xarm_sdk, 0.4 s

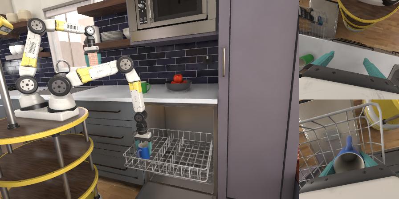R 331 -534 45, 0 0 -100, 0 100 0, 79. L 510 -56 659, 0 0 -100, 0 100 0, 110. Camera -665 -1055 674, 89 40 -23, 39 -92 -8
right.set_servo_cartesian([330.6, -533.7, 45.0, 180.0, 0.2, 179.9])
right.set_gripper_position(613)
left.set_servo_cartesian([509.9, -56.4, 659.4, 179.9, -0.1, 180.0])
left.set_gripper_position(850)

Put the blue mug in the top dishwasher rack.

right.set_servo_cartesian([330.4, -533.7, 45.0, 180.0, 0.2, 179.9])
right.set_gripper_position(737)
left.set_servo_cartesian([509.8, -56.3, 659.4, 179.9, -0.1, 180.0])
